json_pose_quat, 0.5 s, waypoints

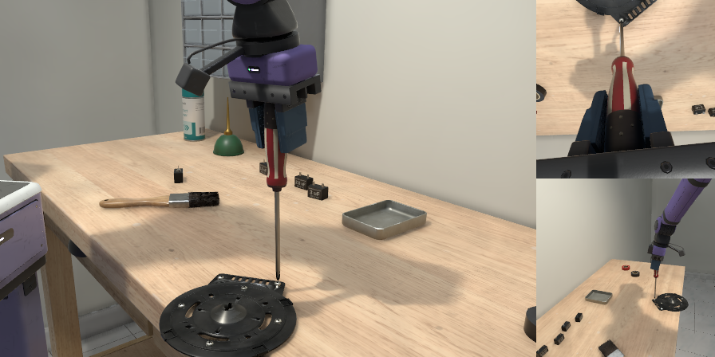R 777 91 205, 13 14 -98, -80 59 -2, 27. Camera 836 -495 331, -12 95 -29, 99 13 1
{"arm": {"position": [0.777, 0.091, 0.205], "rotation": [0.090, -0.449, 0.888, 0.035], "gripper": 0.027}}

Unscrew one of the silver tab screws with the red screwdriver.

{"arm": {"position": [0.776, 0.091, 0.198], "gripper": 0.018}}
